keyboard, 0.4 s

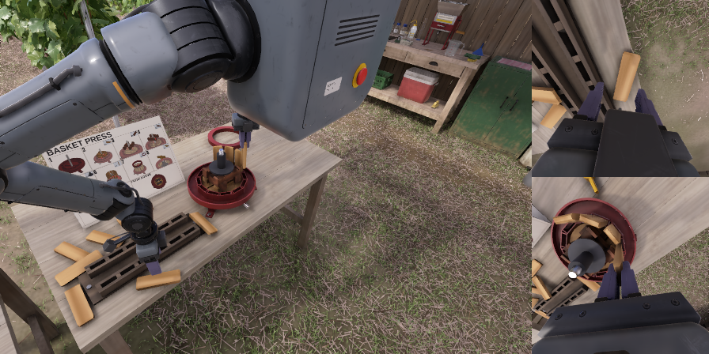R -34 587 908, -1 100 0, 96 1 29, 11. L -268 739 470, 3 100 3, 30 2 -95, 59. Base. Camera 1610, 5 63 77, 100 -8 0

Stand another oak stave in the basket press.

R> d1 f32 w2 x11 L> f21 s10 k2 e1 j1
